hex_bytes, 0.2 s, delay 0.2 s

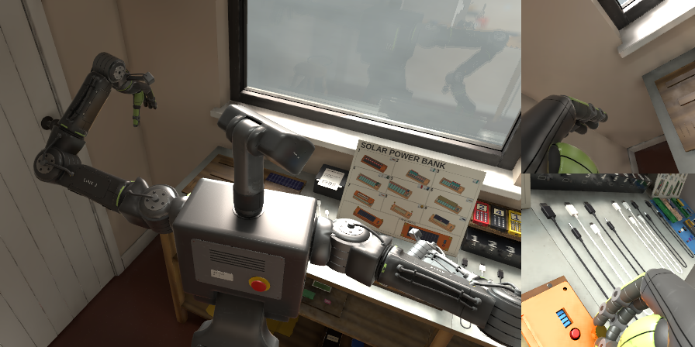R 551 958 661, 4 100 1, 100 -4 1, 2, tips 13 37 123, 24 59 126, 5 49 124, -10 43 56, -22 42 51. L -353 611 1072, 0 100 0, -24 0 -97, 96, tips 15 12 123, 21 -106 124, 4 -106 125, -13 -107 122, -28 -104 102. Base. Camera 1006, 2 62 79, 100 -3 0

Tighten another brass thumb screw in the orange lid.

7F57FF7F9800800800FFF80F801801800800800800800800800800800800800800800800800800800800000800800800800800800800800800800800800800800800800800800
